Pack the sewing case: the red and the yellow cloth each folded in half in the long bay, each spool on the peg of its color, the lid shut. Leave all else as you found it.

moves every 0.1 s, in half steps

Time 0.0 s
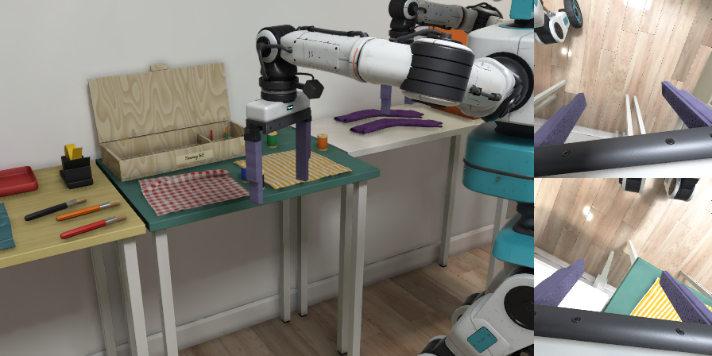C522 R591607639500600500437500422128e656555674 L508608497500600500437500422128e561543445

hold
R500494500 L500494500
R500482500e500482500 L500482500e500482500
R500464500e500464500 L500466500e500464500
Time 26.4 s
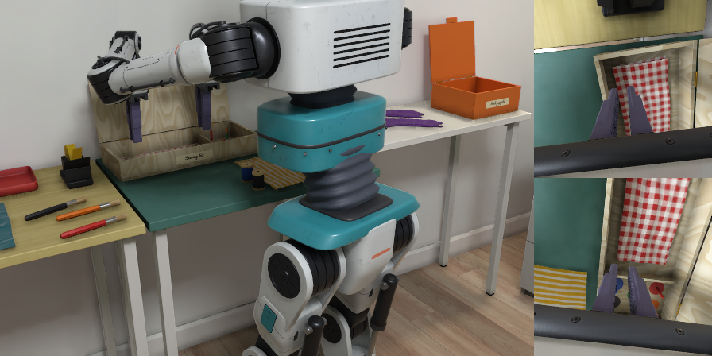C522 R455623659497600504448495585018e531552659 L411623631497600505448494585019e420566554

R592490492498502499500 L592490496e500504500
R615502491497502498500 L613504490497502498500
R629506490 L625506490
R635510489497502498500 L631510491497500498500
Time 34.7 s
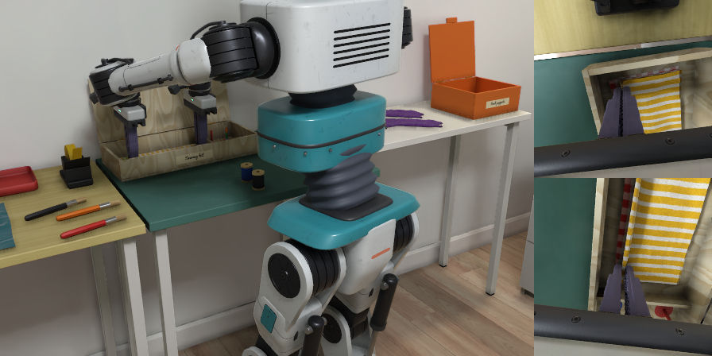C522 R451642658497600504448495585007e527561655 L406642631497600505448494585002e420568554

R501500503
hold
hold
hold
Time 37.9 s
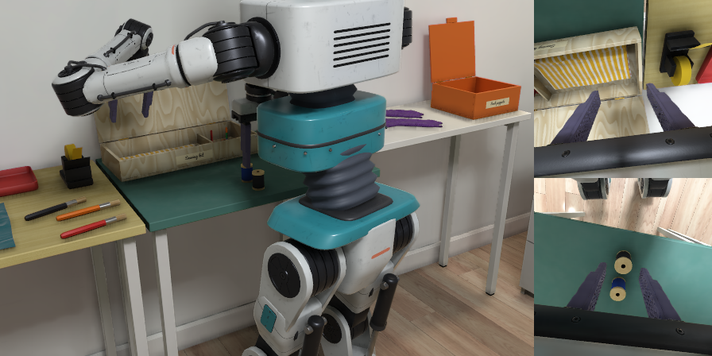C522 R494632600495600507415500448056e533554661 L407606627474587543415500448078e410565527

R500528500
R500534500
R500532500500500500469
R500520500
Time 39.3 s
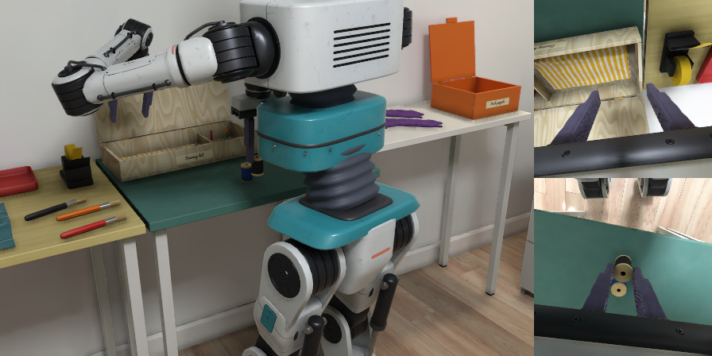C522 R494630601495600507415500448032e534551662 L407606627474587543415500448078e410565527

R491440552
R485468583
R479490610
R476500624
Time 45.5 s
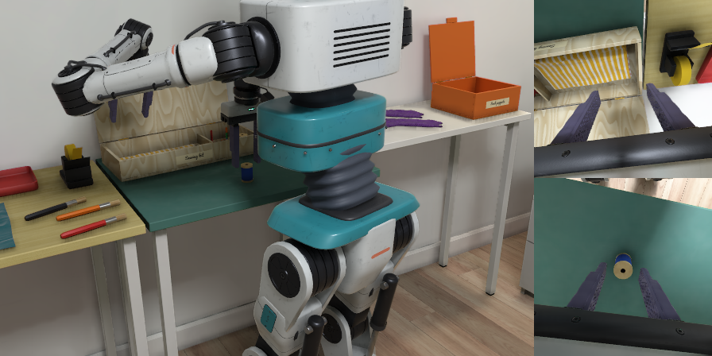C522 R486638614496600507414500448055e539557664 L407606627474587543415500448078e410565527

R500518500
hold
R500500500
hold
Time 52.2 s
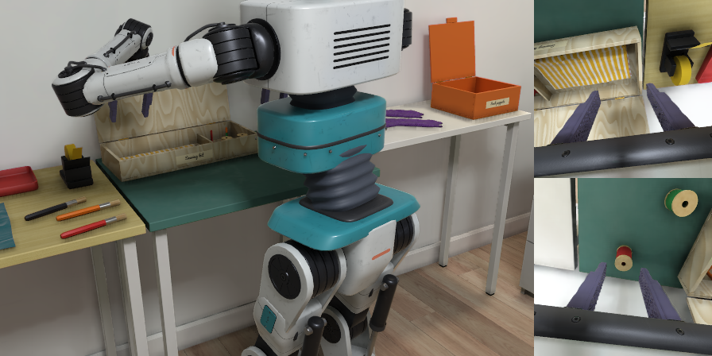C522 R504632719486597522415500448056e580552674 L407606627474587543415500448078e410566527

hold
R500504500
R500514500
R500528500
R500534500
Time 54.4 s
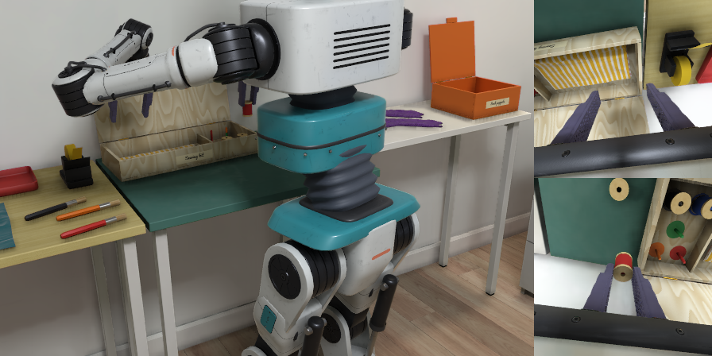C522 R484619707487597522415500448031e565548673 L407606627474587542415500448078e410566527

R393504437
R396504439
R410506447
R430510458
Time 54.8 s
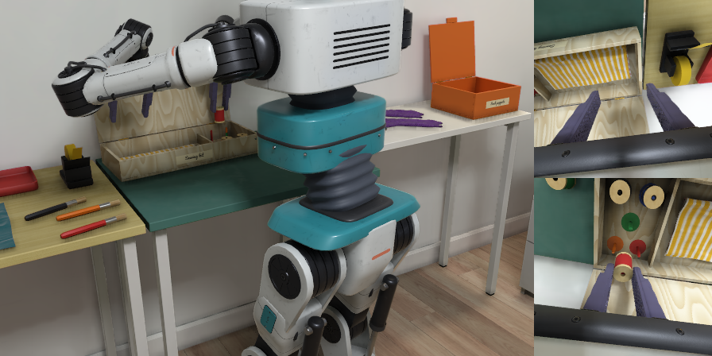C522 R460620693487597522415500448031e544549667 L407606627474587542415500448078e410566527

R455514474
R476516486
R490512494
hold
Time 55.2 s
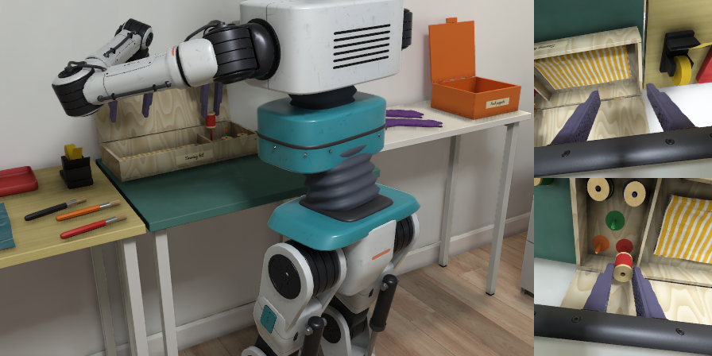C522 R455623691487597522415500448031e538551664 L407606628474587543415500448078e410566527

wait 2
R500502500
R500506500
R502508501
R502510501
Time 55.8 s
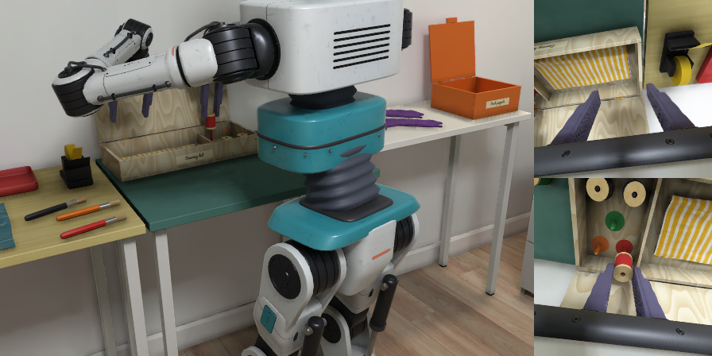C522 R455624691487597522415500448031e538551664 L407606627474587543415500448078e410566527

R500510500
R500512500
R500512500
R500510500
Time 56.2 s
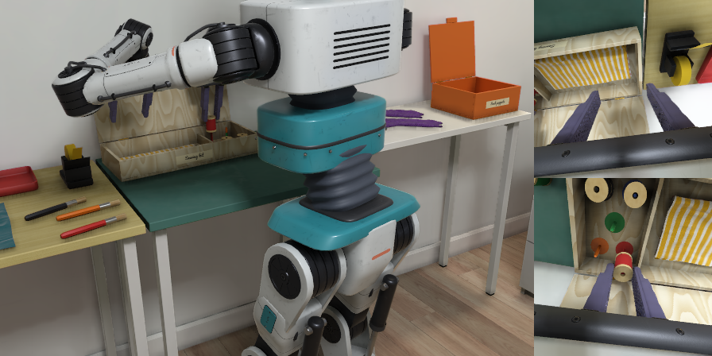C522 R455627691487597522415500448031e538552664 L407606627474587543415500448078e410566527

R500506500
hold
hold
hold
R500508500
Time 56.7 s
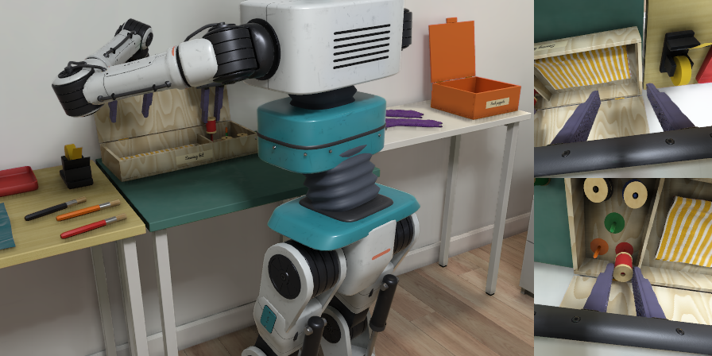C522 R455628691487597522415500448031e538553664 L407606627474587543415500448078e410566527

R500518500
R500530500
R500538500
R500534500
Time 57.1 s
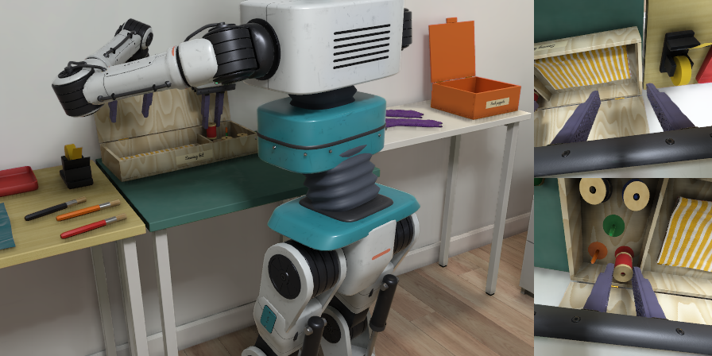C522 R455633691487597522415500448031e537556663 L407606627474587543415500448078e410566527

R500524500500500500510
R500510500500500500504
hold
hold
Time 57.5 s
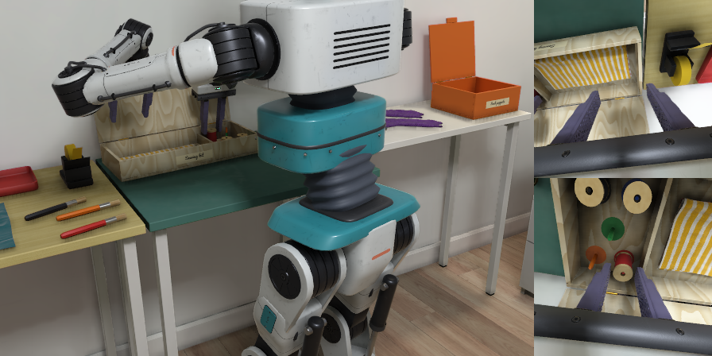C522 R455637691487597522415500448041e537557663 L407606627474587543415500448078e410566527

hold
hold
R500498500
R500488500
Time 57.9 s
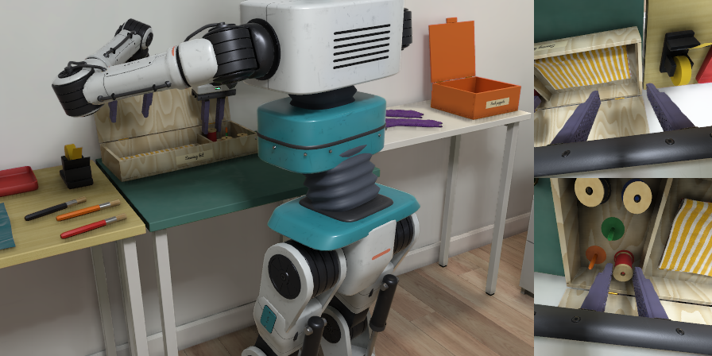C522 R455637691487597522415500448035e537557663 L407606627474587543415500448078e410566527

R500472500
R503454499
R510444499500500500521
R532458495
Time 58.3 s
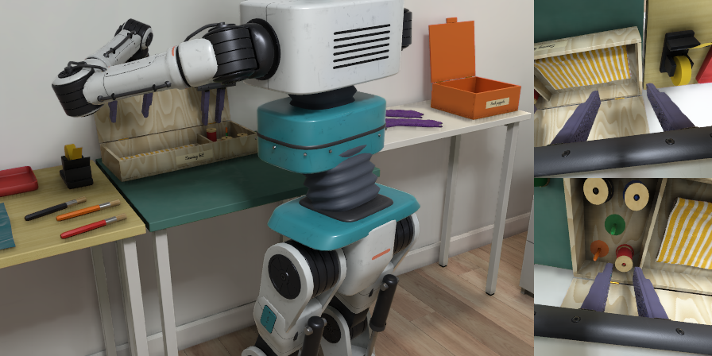C522 R456628690486597522415500448035e539553664 L407606627474587543415500448078e410566527

R559480492498500499500
R589496488497500498500
R612502485
R624504483497500498500
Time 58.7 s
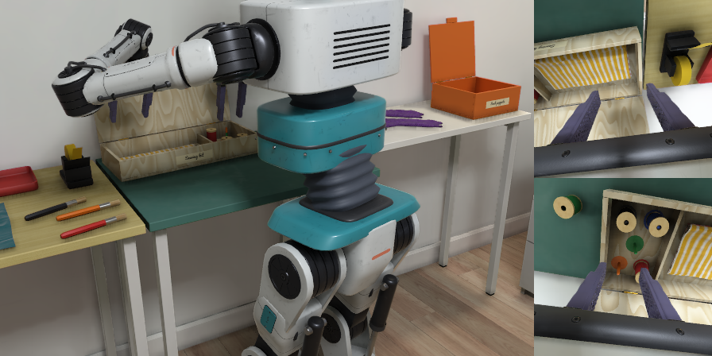C522 R474625688487597521415500448056e557550672 L407606627474587543414500448078e410566527

R627504482495500497500
R628504480496500495500e615490508
R628504480496500495500e618486498
R628504480495500497500
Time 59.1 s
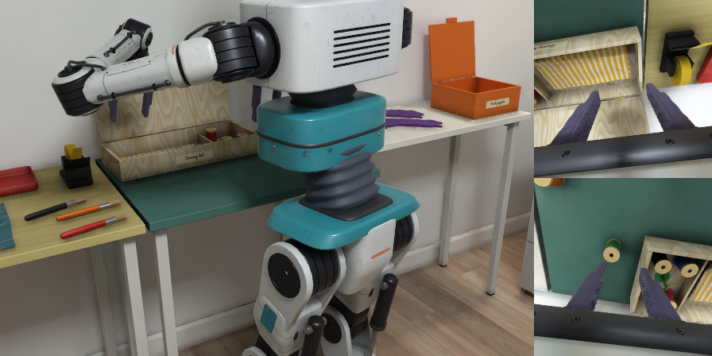C522 R501626684488597519415500448056e584548674 L407606627474587543414500448078e410565527

R627504482495500497500
R627504482496500495500
R624506483496500495500
R609514486496502495500
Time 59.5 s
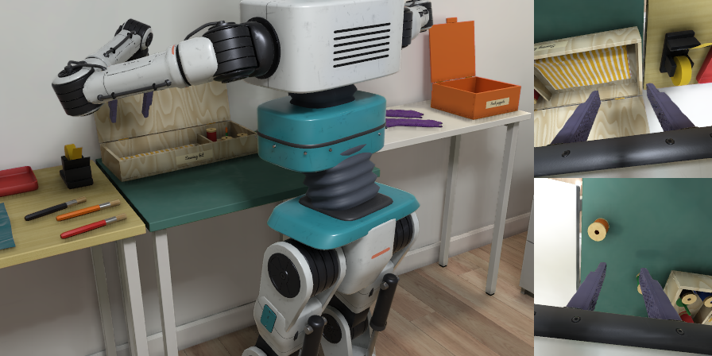C522 R525626680489598517415500448056e610548666 L407606627474587543414500448078e410565527

R589524488
R558528491
R532524495
R514514499498500499500
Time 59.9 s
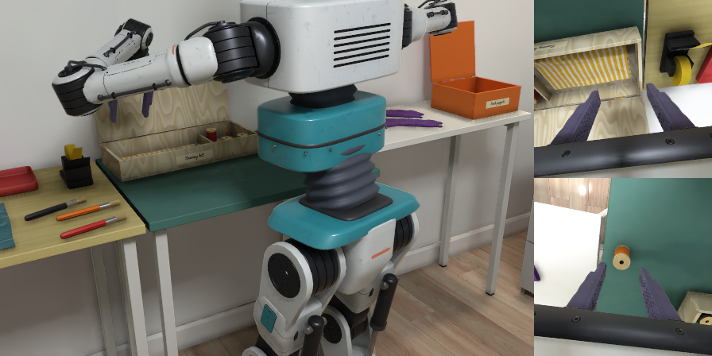C522 R542631678491598516414500448056e622549659 L407606627474587543415500448078e410565527

hold
hold
hold
R500514500
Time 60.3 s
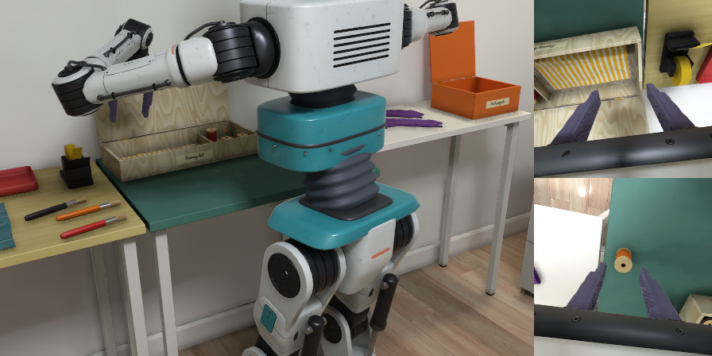C522 R543632678491598515414500448056e622549659 L407606627474587543415500448078e410565527

R500528500
R500534500
R500532500500500500469
R500520500
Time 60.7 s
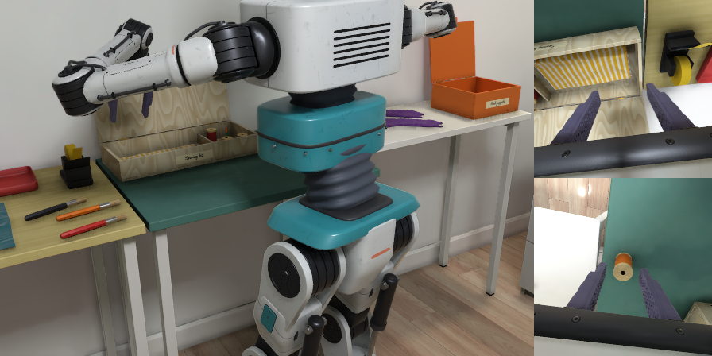C522 R543639678491599515415500448056e621550660 L407606627474587543415500448078e410565527

hold
hold
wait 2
R500498500
R499488502500500500490
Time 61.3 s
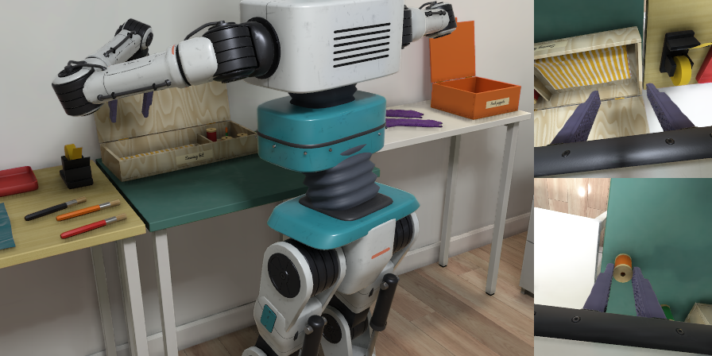C522 R543639677491598515415500448031e620551660 L407606627474587543415500448078e410565527

R497472501
R496448500
R492428502
R478424506
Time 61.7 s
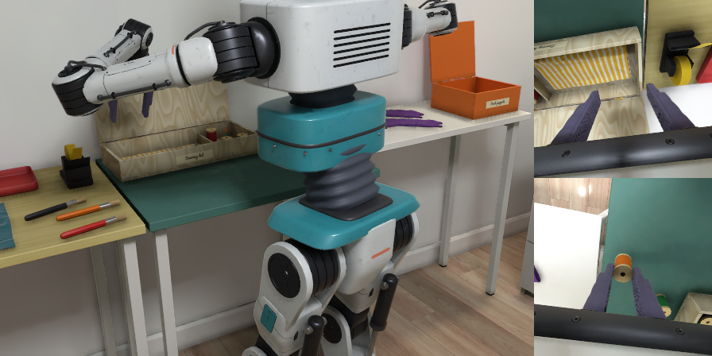C522 R542629678491598515414500448031e622549659 L407606627474587543415500448078e410565527

R460434510
R436460516e439486539
R411482523e414486546 Le499496497
R395496528
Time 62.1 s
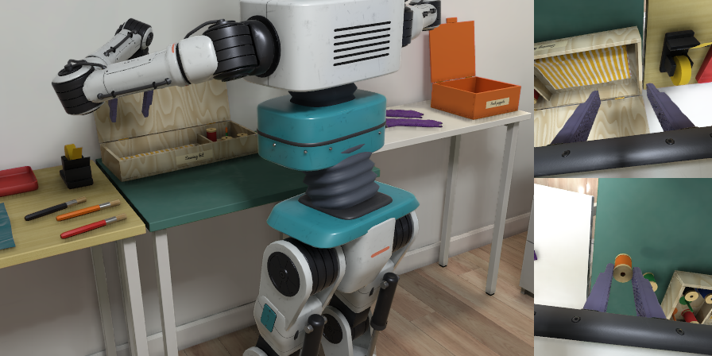C522 R528619681491599514414500448031e609546666 L407606627474587543415500448078e410565527

R387502530
R382502530
R382502530
R384502531
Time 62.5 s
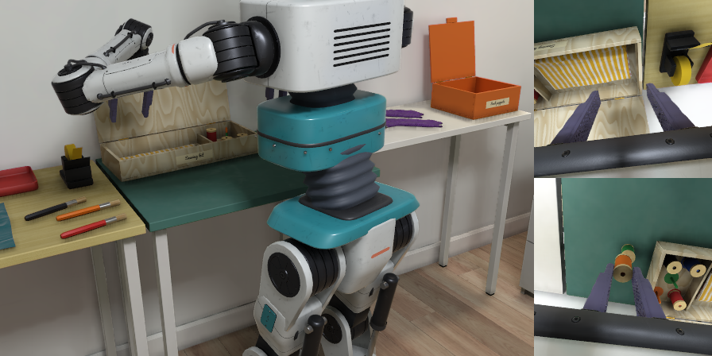C522 R503619688492599514414500448031e584546674 L407606627474587542415500448078e410565527

R384502531e386500502
R384502531e388500492
R389502529e388504483
R406508525
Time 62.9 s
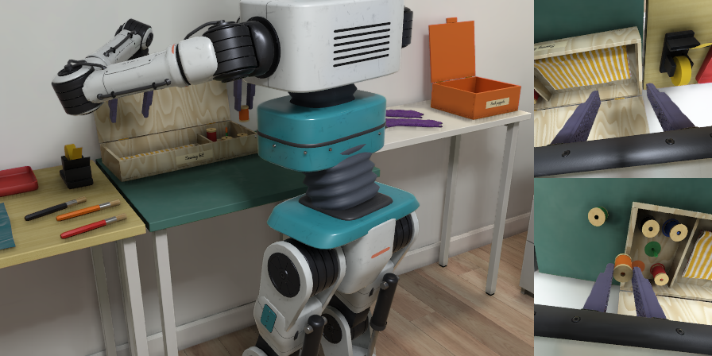C522 R481619693492599514414500448031e558547672 L407607627474587542415499448078e410565527

R426512521
R453516515
R474518510
R490512506
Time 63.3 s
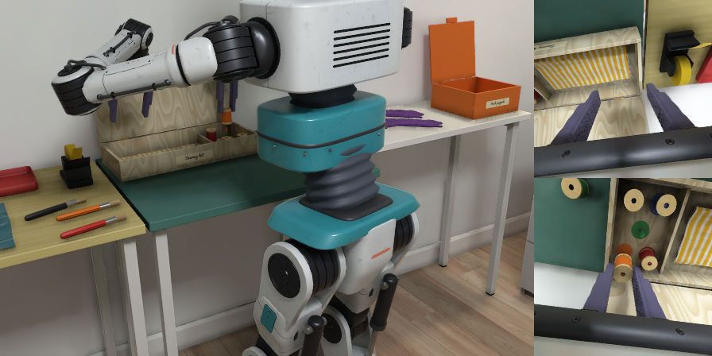C522 R467623697491599514415500448031e545549668 L407606627474587543415500448078e410565527

hold
hold
R500502500
R499506502
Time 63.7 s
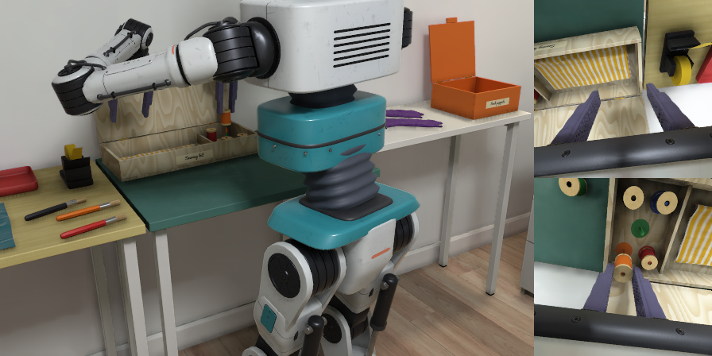C522 R467623697491598515415500448031e545550667 L407606627474587543415500448078e410565527

R499508502
R500510500
R500510500
R500512500
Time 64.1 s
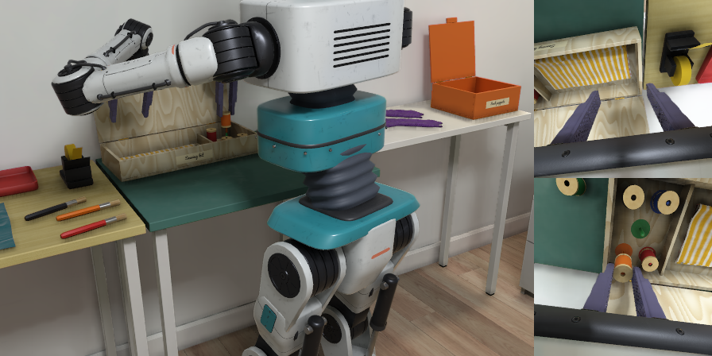C522 R466625698491599515415500448031e545551667 L407606627474587543415500448078e410565527

R500512500
R500512500
hold
hold
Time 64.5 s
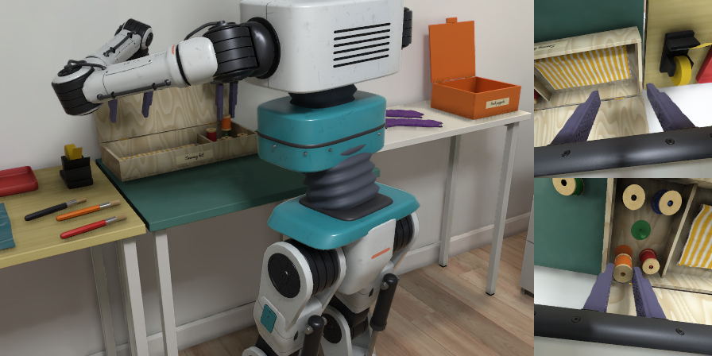C522 R466627698491599515415500448031e544552667 L407606627474587543415500448078e410565527

R502502501
R500510500
R500518500
R500530500
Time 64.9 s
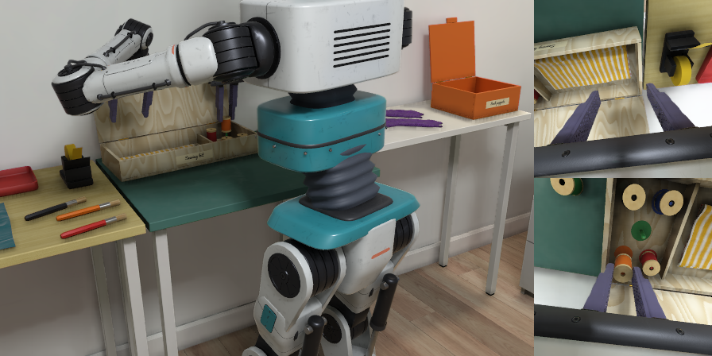C522 R466629698491598515415500448031e544553667 L407606627474587543415500448078e410565527

R500538500
R498534499
R498522499500500500510
R500510500500500500504
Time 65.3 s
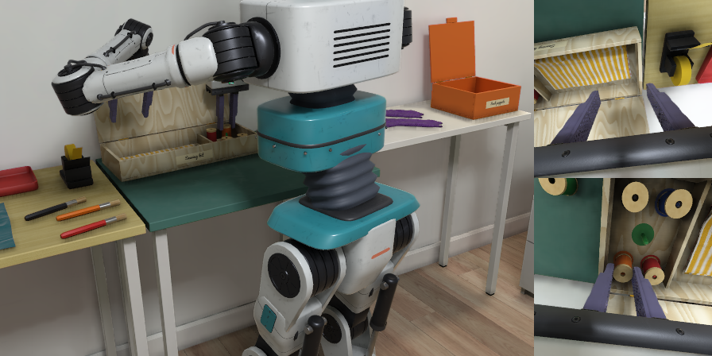C522 R466636698491599515414500448031e543556666 L407606627474587543415500448078e410565527

hold
hold
hold
hold
R500498500
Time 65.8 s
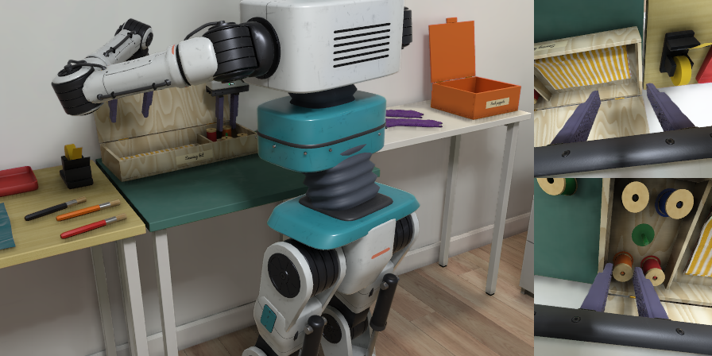C522 R466637698491599515414500448035e543556666 L407606627474587543415500448078e410565527

R500488500
R500476500
R500458500
R505448498500500500521
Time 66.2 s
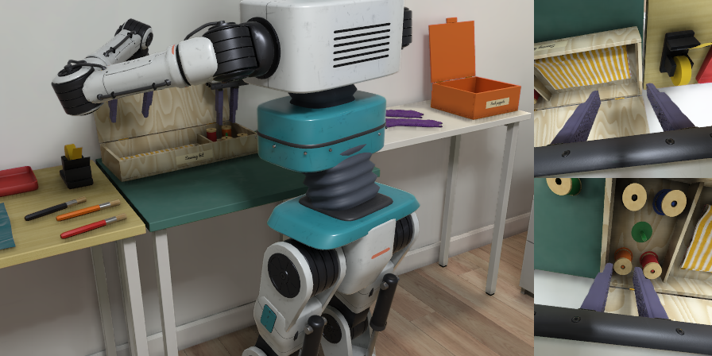C522 R466630697491598515415500448035e544554667 L407606627474587543415500448078e410565527

R522458494
R544476488497500498500
R570494482495500497500
R590500475493500496500
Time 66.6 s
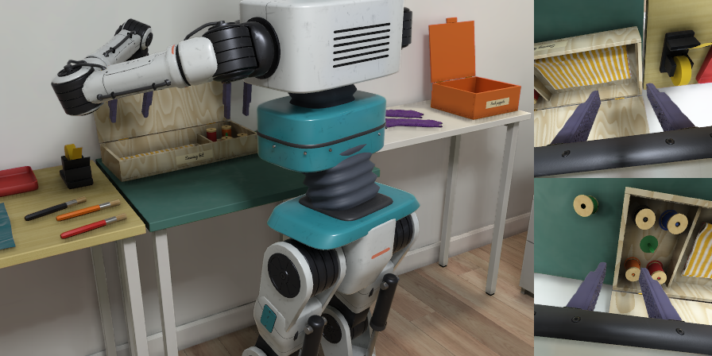C522 R478626694492599513414500448056e554550671 L407606627474587543414500448078e410565527

R604504471491500495500
R605508472491500495500
R592518476
R571528480496500495500
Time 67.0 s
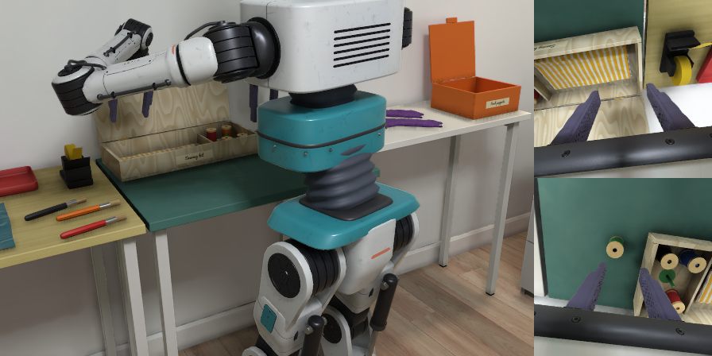C522 R499628689494599509415500448056e575550674 L407606627474587543414500448078e410565527

R545528486
R526522491
R512512495
hold
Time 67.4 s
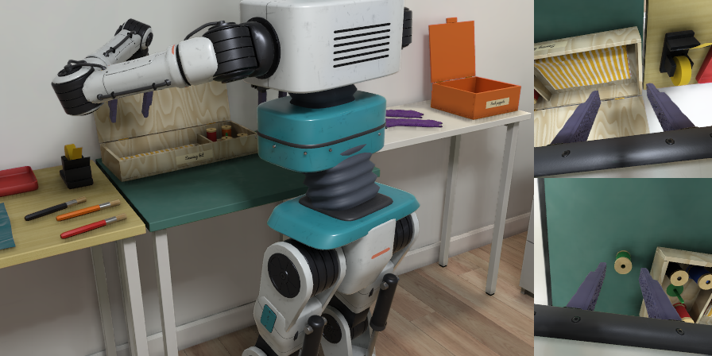C522 R504632687495600508415500448056e580552674 L407606627474587543415500448078e410565527

hold
R499514502
R499528502
R500536500
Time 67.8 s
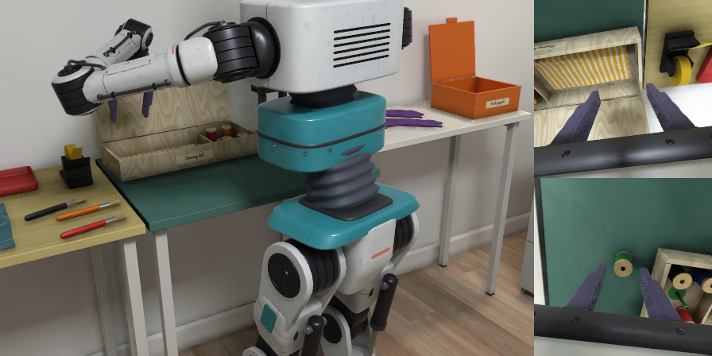C522 R503636687496600508415500448056e580553674 L407606627474587543415500448078e410565527

R500532500
R500520500
hold
hold
R500500500500500500469
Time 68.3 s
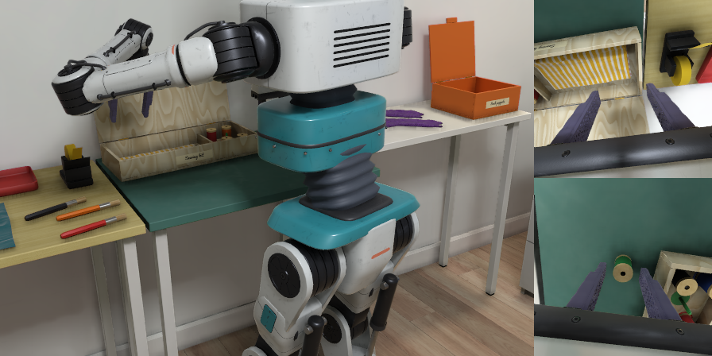C522 R503639687496600508415500448056e579555673 L407606627474587543415500448078e410565527

hold
hold
hold
hold
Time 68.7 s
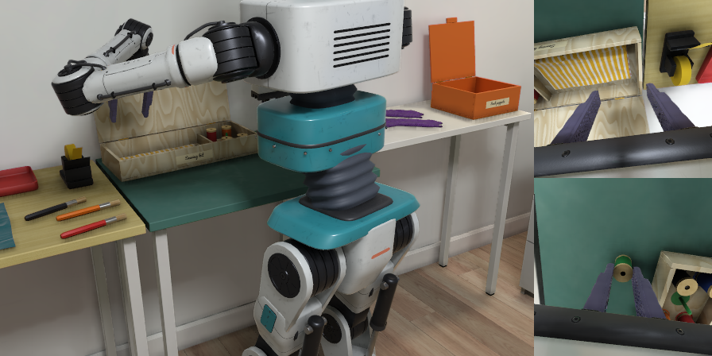C522 R504639687496600507415500448031e579555673 L407606627474587543415500448078e410565527

hold
R500498500
R498488499
R498474499500500500490
R496452500e503472502
